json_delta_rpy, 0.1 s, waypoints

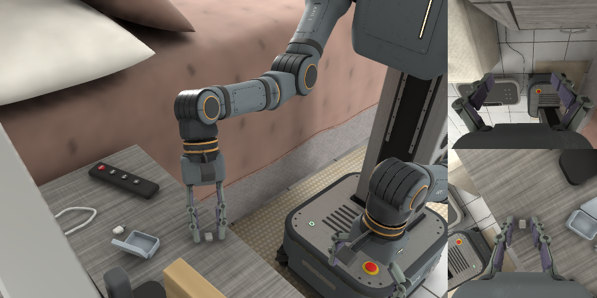R 666 13 703, 24 41 -88, 86 -51 0, 32. L 508 250 652, 8 0 -100, 0 -100 0, 106. Camera 980 445 1301, -50 -62 -61, -77 63 -1

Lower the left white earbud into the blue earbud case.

{"right": {"position": {"x": 0.3, "y": 0.1, "z": -2.8}, "rotation": {"roll": -0.4, "pitch": 0.3, "yaw": -0.1}}, "left": {"position": {"x": 0.1, "y": -0.2, "z": -1.0}, "rotation": {"roll": -0.1, "pitch": 0.9, "yaw": 0.0}}}
